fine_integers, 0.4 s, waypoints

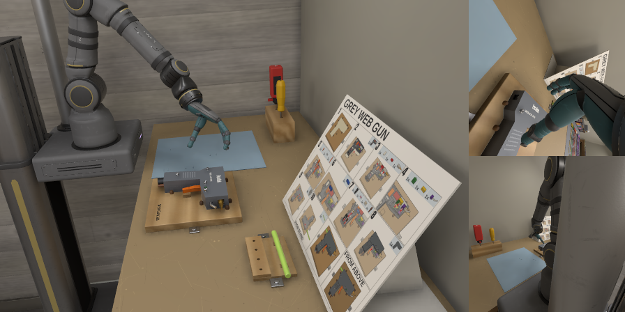R 403 -217 112, -17 -47 -87, 95 -32 -1, 81, tips 13 -11 103, 18 89 104, 4 90 105. Base. Camera 399 -1211 535, 7 90 -42, 99 -10 -6
40335,-21660,11196,22590,16197,-6157,8060,1301,-1063,10322,1782,8876,10383,359,8971,10540,0,0,0

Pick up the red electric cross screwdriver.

45919,-15695,16467,22643,17139,-5203,6643,1269,-21,10461,1778,7723,10510,359,7817,10541,7,13,0
